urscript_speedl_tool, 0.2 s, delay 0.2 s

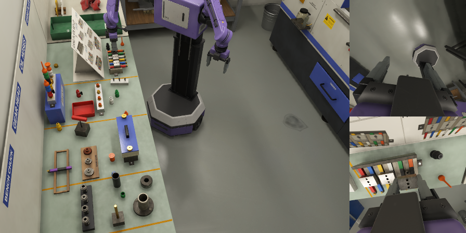R -328 1255 1640, 0 100 0, -24 0 97, 47. L 300 1106 1302, 0 100 0, -85 0 52, 94. Base. Camera 1351, 4 76 64, 100 -6 0

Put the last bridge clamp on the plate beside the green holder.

speedl(in_tool([-0.001, -0.002, 0.036, 0.00, 0.00, 0.00]), a=5) # right
rq_move(154) # right
speedl(in_tool([0.000, 0.000, 0.000, 0.00, 0.00, 0.00]), a=5) # left
rq_move(0) # left
set_base([0.000, 0.000, 0.00])
